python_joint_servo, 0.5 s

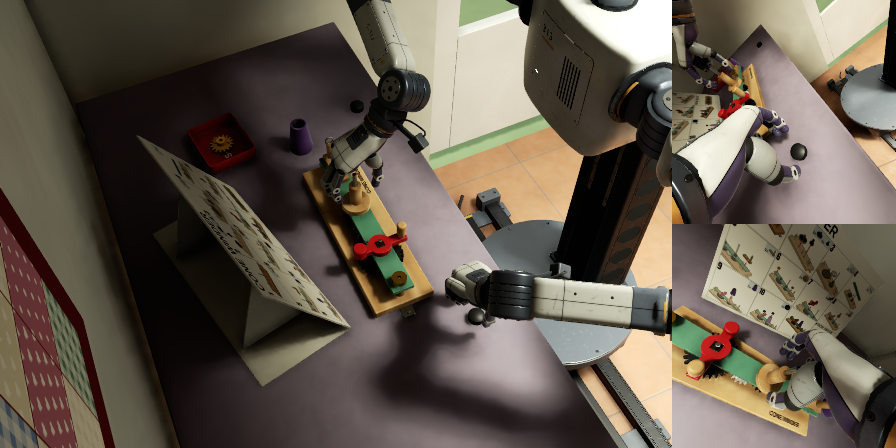R joints 109 24 -112 114 61 -72 99, 525 -33 111, 0 0 -100, 100 -2 0, 62, tips 15 8 124, 24 85 125, 7 85 125, -10 40 66, -21 39 59. L joints 88 74 -101 113 118 -58 -63, 422 256 46, 0 0 -100, 0 100 0, 56, tips 15 -11 125, 23 -82 126, 6 -82 125, -10 -40 66, -21 -39 60. Torso joints 614. Base. Camera 866 853 1252, -19 -57 -80, -92 39 -6
right.servo_j([1.900, 0.415, -1.956, 1.989, 1.073, -1.261, 1.731])
right.gripper.move(0.062)
right.move_thumb(0.015, 0.008, 0.124)
right.move_index(0.024, 0.085, 0.125)
right.move_middle(0.007, 0.085, 0.125)
right.move_ring(-0.010, 0.040, 0.066)
right.move_little(-0.021, 0.039, 0.059)
left.servo_j([1.544, 1.288, -1.765, 1.973, 2.055, -1.006, -1.102])
left.gripper.move(0.056)
left.move_thumb(0.015, -0.011, 0.125)
left.move_index(0.023, -0.082, 0.126)
left.move_middle(0.006, -0.082, 0.125)
left.move_ring(-0.010, -0.040, 0.066)
left.move_little(-0.021, -0.039, 0.060)
torso.move(0.614)
base.move(0.000, 0.000, 0.000)

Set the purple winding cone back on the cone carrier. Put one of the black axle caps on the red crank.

right.servo_j([2.005, 0.602, -1.942, 2.046, 1.170, -1.242, 1.564])
right.gripper.move(0.063)
right.move_thumb(0.015, 0.007, 0.124)
right.move_little(-0.021, 0.039, 0.060)
left.servo_j([1.546, 1.289, -1.764, 1.975, 2.054, -1.007, -1.099])
torso.move(0.613)
